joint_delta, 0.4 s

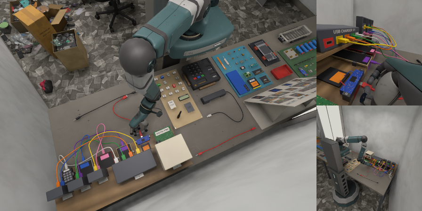R joints 57 75 123 -69 46, 325 -346 828, 56 -6 -83, -4 -100 5, 2, tips 19 34 107, 19 56 108, 7 45 63. Torso joints 800. Base. Camera 520 -355 1690, -33 18 -93, 40 92 3

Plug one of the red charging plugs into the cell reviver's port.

R498473504559478499t502524484i505479485m500500500
